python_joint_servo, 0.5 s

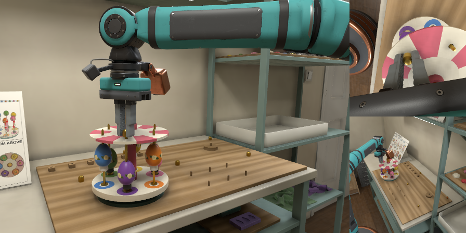R joints -65 3 87 0 90 106, 329 565 193, 0 0 -100, 65 76 0, 15. Base. Camera -261 583 318, 96 -22 -16, -22 -98 1
arm.servo_j([-1.129, 0.048, 1.519, -0.002, 1.569, 1.843])
arm.gripper.move(0.015)
base.move(0.000, 0.000, 0.000)

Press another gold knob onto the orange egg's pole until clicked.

arm.servo_j([-1.121, 0.050, 1.441, -0.002, 1.647, 1.829])
arm.gripper.move(0.044)
